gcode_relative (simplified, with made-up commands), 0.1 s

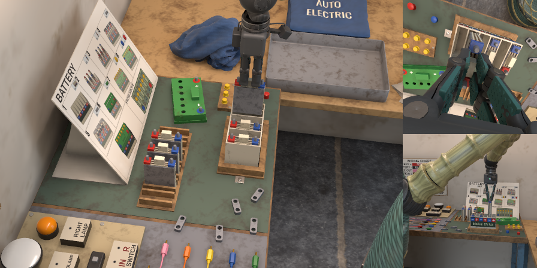R 634 -303 217, 0 0 -100, -42 91 0, 12. Camera 124 715 1133, 38 -60 -70, -83 -55 2

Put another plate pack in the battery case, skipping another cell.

G91 G1 X0.1 Y-0.2 Z-8.3 A0.0 B0.0 C0.0 S0.1
